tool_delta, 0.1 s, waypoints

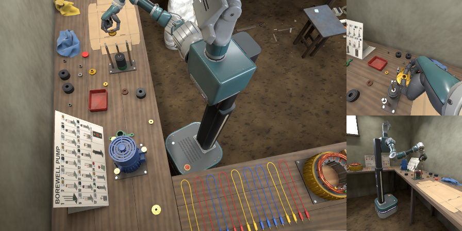R -306 976 963, 11 86 -49, -98 0 -22, 4, tips 18 33 106, 19 59 109, 6 45 63, -10 43 56, -22 42 51. Base. Camera 2036, 2 90 43, 100 -3 0

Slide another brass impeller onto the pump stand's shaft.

R491490508500500501496t501507497i501491495m500500500r500500500l500500500 B500500500
